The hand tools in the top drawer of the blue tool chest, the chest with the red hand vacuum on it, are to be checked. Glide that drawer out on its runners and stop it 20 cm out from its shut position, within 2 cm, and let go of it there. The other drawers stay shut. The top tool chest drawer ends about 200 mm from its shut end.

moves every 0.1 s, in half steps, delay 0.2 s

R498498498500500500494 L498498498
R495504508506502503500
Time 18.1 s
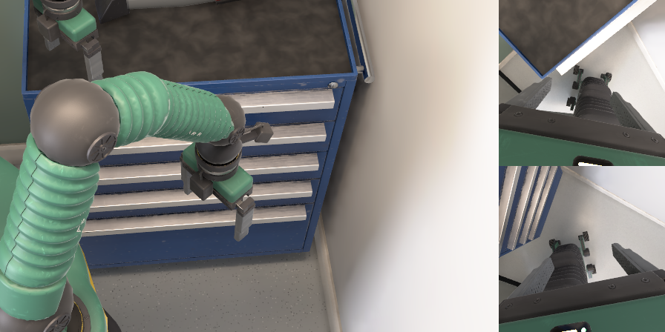C559 R503809416500600500572500431110e464686376 L438798482500600500572500431110e391684439

R494514523513504507493
R490524537523506510500
R489528543529508513494
R489528545533510515500
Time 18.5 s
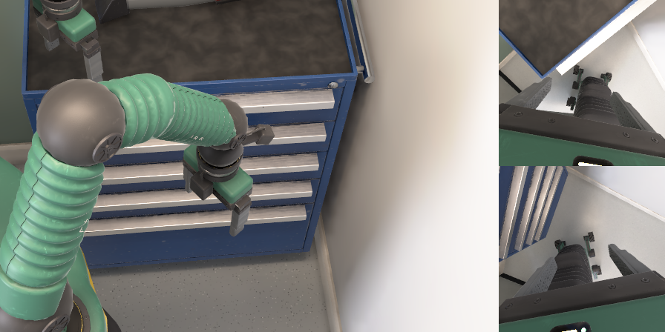C559 R502812421495600509570509429098e467687376 L438798482500600500572500431110e391684439

R489528547535510516494
R491528549535510516500
R491530551535512516495
R491530551535512516500
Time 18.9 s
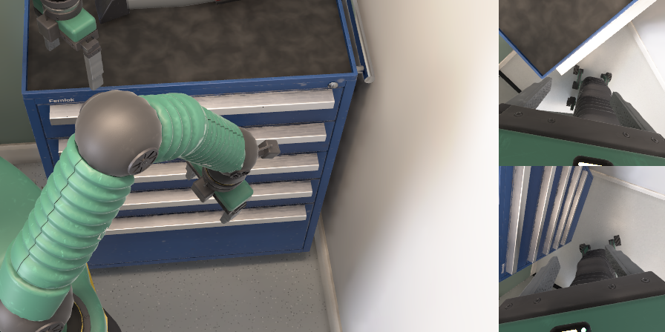C559 R500818430487595529564530429086e475690375 L438798482500600500572500431110e391684439

R489530551535510516494
R488530553535510516500
R490530555535510516494
R492528555537510516500
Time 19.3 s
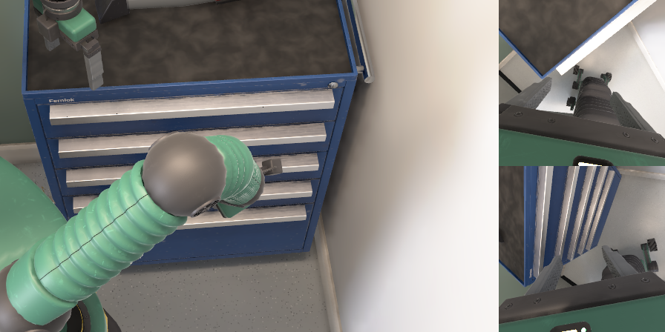C559 R498825441479583551553554434075e493700369 L438798482500600500572500431110e391684439

R492528553537512516494
R490526553535512516500
R490526555535512516494
R492526555535512516500
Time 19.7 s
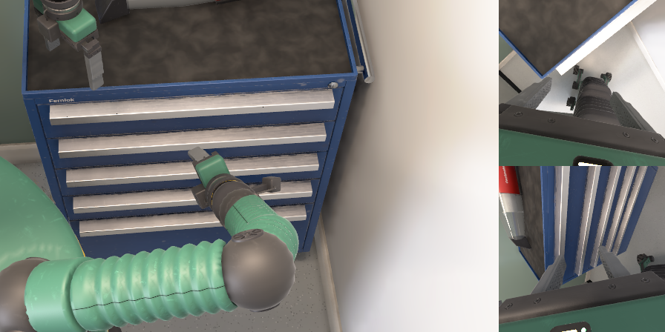C559 R496833454474563573539576448063e518735349 L438798482500600500572500431110e391684439

R492528553535512516500
R492520539527508511500e492620481
R492508517e496546502
Re504488517
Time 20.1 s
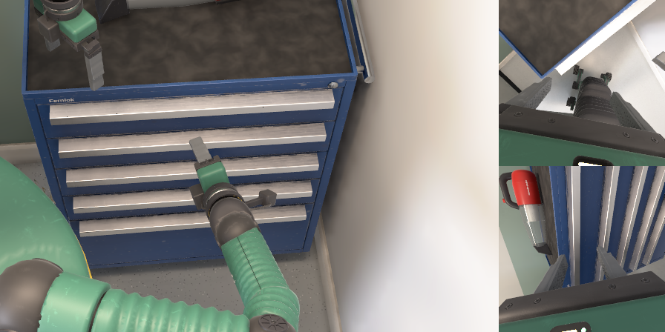C559 R495839464474542587527590465057e520767340 L438798482500600500572500431110e391684439

Re507466529
Re509448547
R498498502e508436561 Le502504500
Re502432575
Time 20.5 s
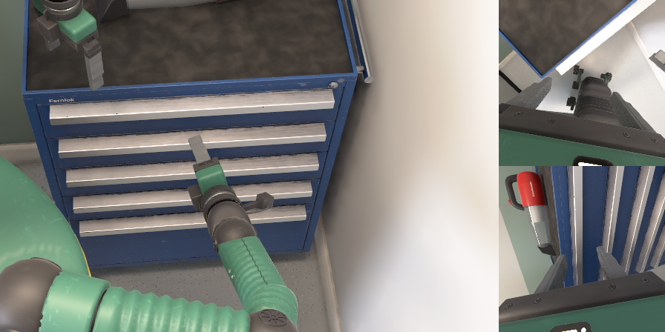C559 R494839465474541588526590466057e521761346 L438798482500600500572500431110e391683439

Re495426586
Re486430593
Re478438596
R498498500500500500495e472452594
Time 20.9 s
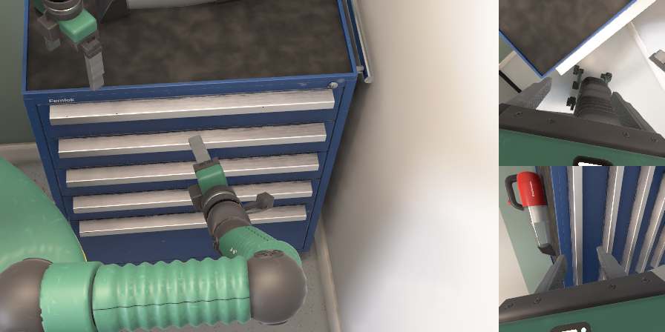C559 R494839465474541588526590466057e520746363 L438798482500600500572500431110e391684439

R496506516510504505500e485502565
R494518536523508510500e502568534
R491526545531510515500e511612511
R493526546533510515500e505620507 Le504500504
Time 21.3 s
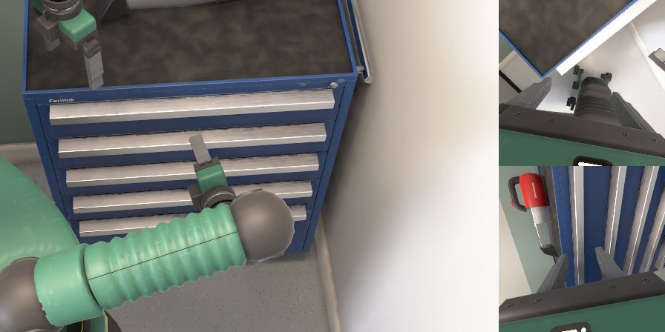C559 R494841469475533591522593472052e517746377 L438798482500600500572500431110e391684439

R493526544533512515500
R491524543533512515500
R492522541533512515500 L496496500
R494520540533512515500
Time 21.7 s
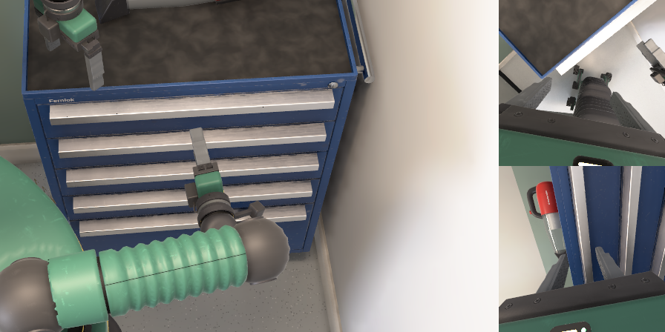C559 R493847477479511597511599491052e517765378 L438798482500600500572500431110e391684439

R494520536529510515500
R497520532523508512500
R496512522515506508500
R497504508
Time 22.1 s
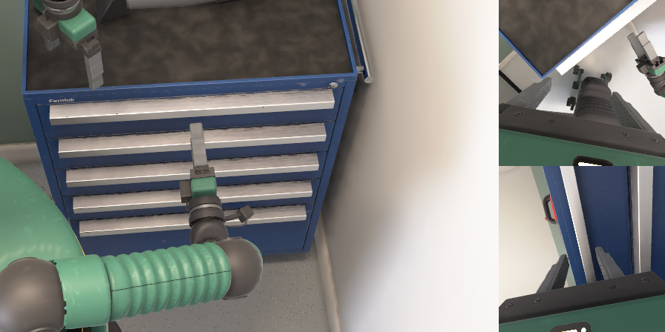C559 R492851486485487598500599513052e510789382 L438798482500600500572500431110e391684439

hold
hold
hold
hold
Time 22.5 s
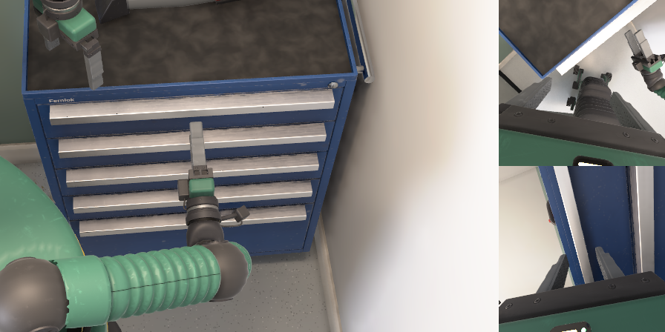C559 R492853488487483598498598517052e505796384 L438798482500600500572500431110e391684439

hold
R498494500
hold
R498496498
hold
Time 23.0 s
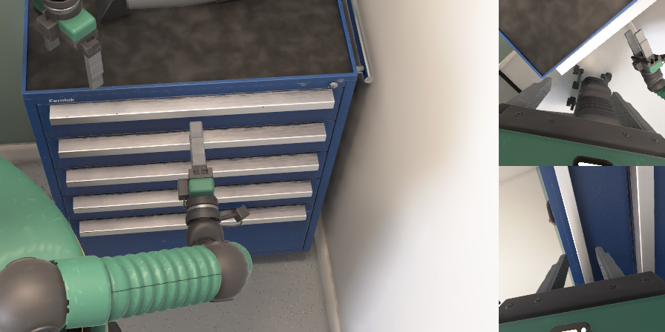C559 R492852488488483598498598517052e505796383 L438798482500600500572500431110e391684439

hold
R495492526500500500494
R495486552500500500486
R492486557e480498540
R493488548500500500496e480498538
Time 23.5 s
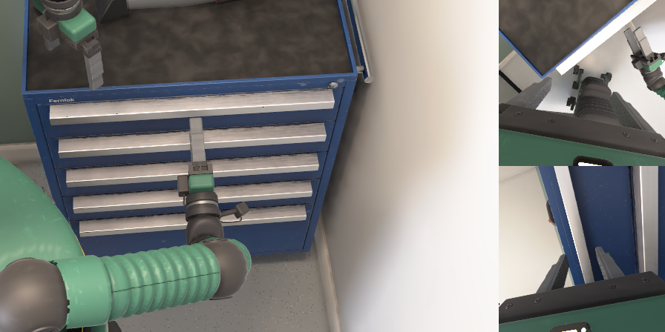C559 R491851493487482598498598517039e503796386 L438798482500600500572500431110e391684439

R493492531e483498528
R496492518e491500513
hold
hold
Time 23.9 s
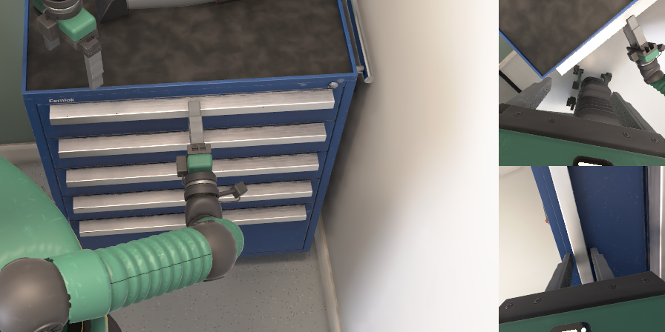C559 R490850501487482598498598517035e500796392 L438798482500600500572500431110e391684439

hold
R498498498500500498466
hold
R498496500500500500500
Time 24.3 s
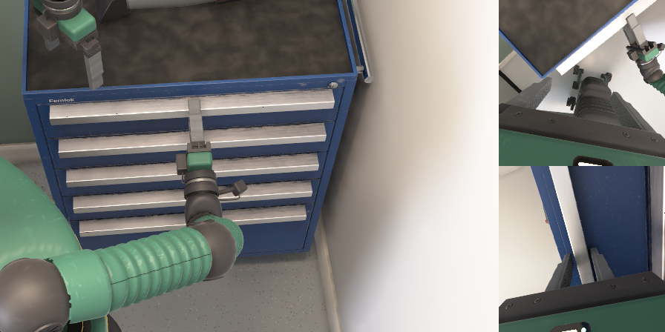C559 R490850501487483598498598517033e500796392 L438798482500600500572500431110e391684439

hold
R498494498
R499492492
R499490486
R501490476
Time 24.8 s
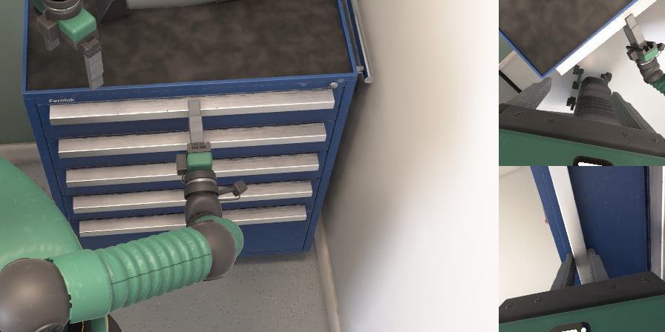C559 R490850501487483598498598517024e500796392 L438798482500600500572500431110e391684439

R501490468
R503488454
R504490440
R508490426
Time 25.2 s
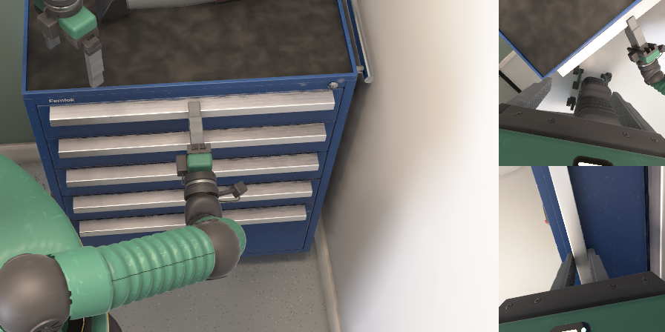C559 R490850500487483598498599517024e502795391 L438798484500600499572500431110e391684439

R508492422
R508494420
R509494416
R509494410
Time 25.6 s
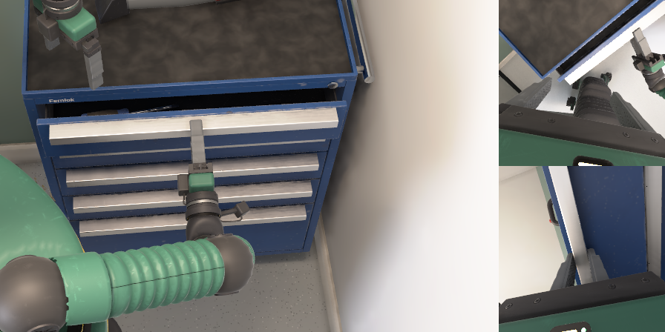C559 R492850487488484598498599516024e507792383 L438798482500600500572500431110e391684438

R510494408e519490458
R509494412e516490463
R508494420
R507494434
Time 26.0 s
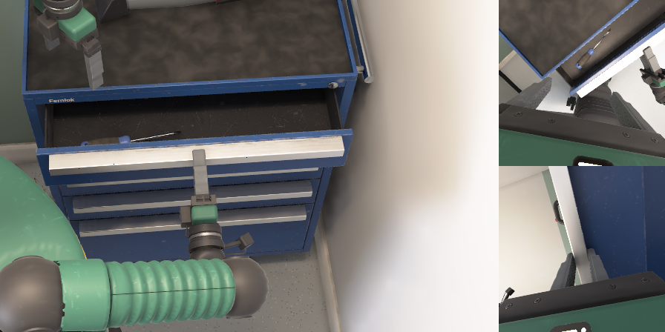C559 R494850469488484598498599516024e512789373 L438798483500600500572500431110e391684439

R505494448
R504494462
R503494474
R500494484
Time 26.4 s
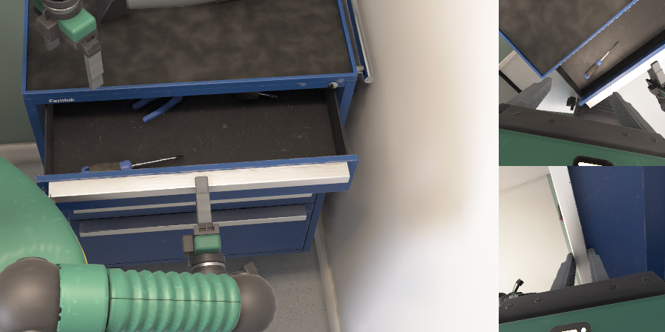C559 R496850454488484598498599516024e515787365 L438798482500600500572500431110e391684439

R499494490
hold
hold
hold
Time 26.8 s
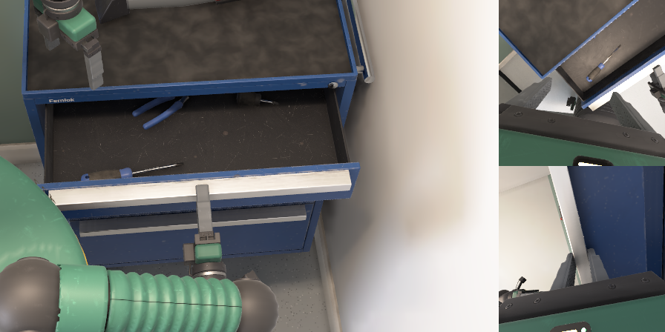C559 R496850451488484598498599516024e516787364 L438798482500600500572500431110e391684439

R498494498502500500520
hold
hold
R498498498
hold
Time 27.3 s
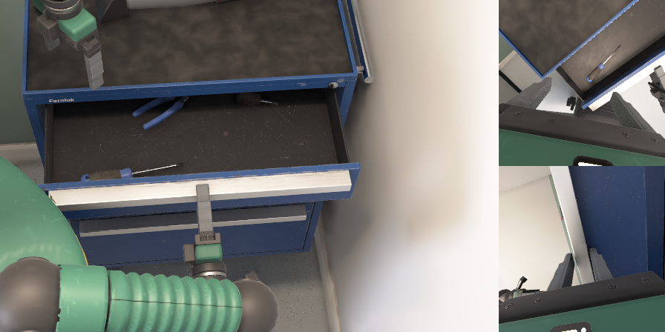C559 R497850451488483598498599517044e516787364 L438798482500600500572500431110e391684439

hold
R499500492500500500506
R501502474
R503506452500500498506
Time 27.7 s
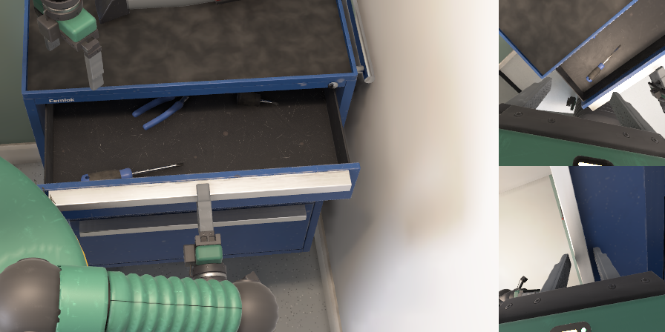C559 R497850450488483598498598517050e516787363 L438798482500600500572500431110e391684439

R505508432
R506510428
R506508438
R504504460e497506486
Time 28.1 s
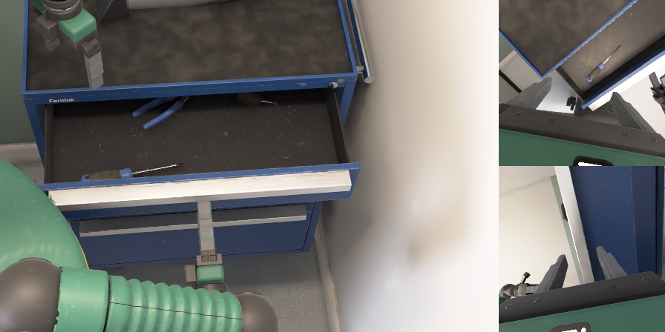C559 R498852438488483598498599517056e516788357 L438798482500600500572500431110e391684439

R500500484e498502500
hold
hold
R498496500
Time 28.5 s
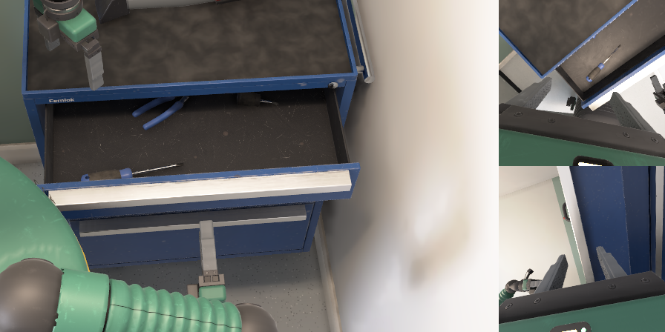C559 R499853432488483598498598517056e516788355 L438798482500600500572500431110e391684439

hold
hold
hold
hold
hold
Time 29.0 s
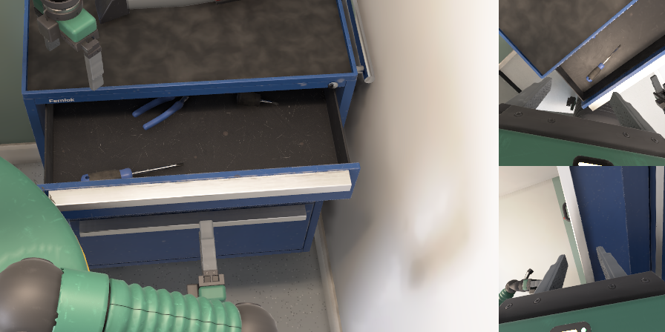C559 R499853432488483598498598517056e516788355 L438798482500600500572500431110e391684439

hold
hold
hold
hold
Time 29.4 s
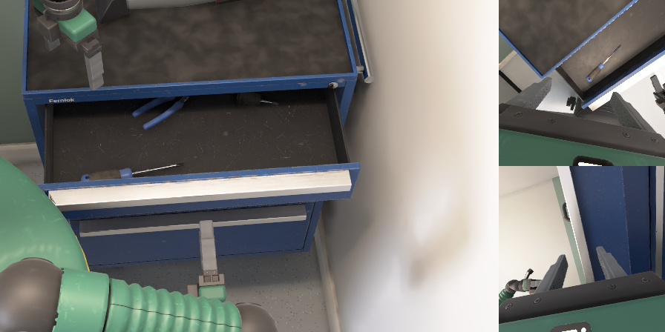C559 R499853432488483598498598517056e516788355 L438798482500600500572500431110e391684439

hold
hold
hold
hold
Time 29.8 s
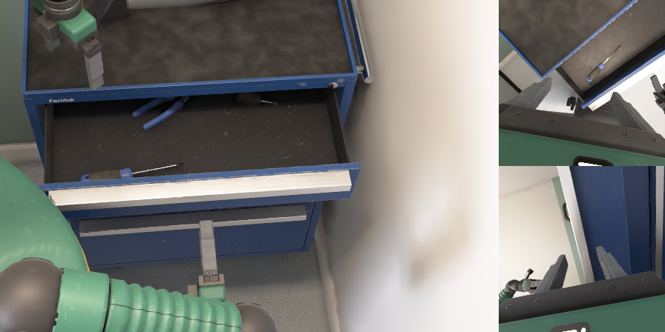C559 R499853432488483598498598517056e516788355 L438798482500600500572500431110e391684439

done
